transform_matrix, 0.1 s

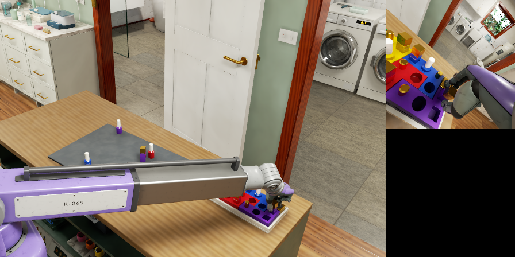R 891 -212 71, 2 -2 -100, 98 20 2, 28, tips 14 25 122, 24 69 123, 6 66 122, -8 29 68, -18 31 61. Base. Camera 9 -794 982, 55 66 -52, 78 -62 5
matrix: -0.200 0.980 0.021 0.891 0.979 0.200 -0.022 -0.212 -0.026 0.016 -1.000 0.071; gripper: 0.028; thumb: 0.014 0.025 0.122; index: 0.024 0.069 0.123; middle: 0.006 0.066 0.122; ring: -0.008 0.029 0.068; little: -0.018 0.031 0.061
base: 0.000 0.000 0.000

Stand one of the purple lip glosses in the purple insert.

matrix: -0.201 0.979 0.020 0.892 0.979 0.201 -0.022 -0.212 -0.026 0.015 -1.000 0.073; gripper: 0.032; thumb: 0.014 0.024 0.122; index: 0.024 0.070 0.123; middle: 0.007 0.074 0.123; ring: -0.008 0.030 0.072; little: -0.018 0.031 0.065
